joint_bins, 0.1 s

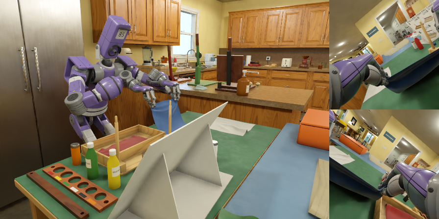R joints 93 36 -54 119 17 -86 59, 611 -103 150, 45 0 -90, 90 0 45, 0, tips 13 40 125, 25 49 125, 6 51 126, -11 43 56. L joints 93 37 -54 119 17 -86 59, 611 108 150, 44 1 -90, -90 0 -44, 0, tips 14 -40 126, 25 -48 125, 7 -49 126, -10 -43 56. Torso joints 320. Base. Camera 1344 -929 424, -60 76 -26, 78 62 1

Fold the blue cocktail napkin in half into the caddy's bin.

134 125 131 121 132 129 124 0 128 128 128 128 128 128 128 128 128 128 128 128 135 125 129 121 132 129 124 0 128 128 128 128 128 128 128 128 128 128 128 128 129 128 128 128
